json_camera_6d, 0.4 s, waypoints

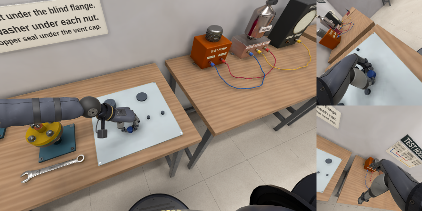R 215 -255 320, 0 61 79, -17 -78 60, 96, tips 15 -12 123, 21 106 124, 4 106 125, -13 107 122, -28 104 102. L -128 104 663, 0 61 79, -93 30 -23, 21, tips 15 -27 125, 24 -63 126, 6 -63 125, -10 -40 66, -22 -39 59. Camera 607, 0 -61 -79
{"right": {"position": [0.215, -0.255, 0.320], "rotation": [-0.985, 0.135, -0.104, -0.170, -0.780, 0.602], "gripper": 0.096, "thumb": [0.015, -0.012, 0.123], "index": [0.021, 0.106, 0.124], "middle": [0.004, 0.106, 0.125], "ring": [-0.013, 0.107, 0.122], "little": [-0.028, 0.104, 0.102]}, "left": {"position": [-0.128, 0.104, 0.663], "rotation": [0.373, 0.734, -0.568, -0.928, 0.297, -0.226], "gripper": 0.021, "thumb": [0.015, -0.027, 0.125], "index": [0.024, -0.063, 0.126], "middle": [0.006, -0.063, 0.125], "ring": [-0.010, -0.040, 0.066], "little": [-0.022, -0.039, 0.059]}}

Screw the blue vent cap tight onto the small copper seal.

{"right": {"position": [0.215, -0.255, 0.320], "rotation": [-0.985, 0.135, -0.105, -0.171, -0.780, 0.602], "gripper": 0.096, "thumb": [0.015, -0.012, 0.123], "index": [0.021, 0.106, 0.124], "middle": [0.004, 0.106, 0.125], "ring": [-0.013, 0.107, 0.122], "little": [-0.028, 0.104, 0.102]}, "left": {"position": [-0.128, 0.105, 0.663], "rotation": [0.373, 0.733, -0.568, -0.928, 0.297, -0.226], "gripper": 0.004, "thumb": [0.016, -0.041, 0.121], "index": [0.023, -0.056, 0.124], "middle": [0.006, -0.057, 0.123], "ring": [-0.010, -0.040, 0.061], "little": [-0.020, -0.039, 0.056]}}
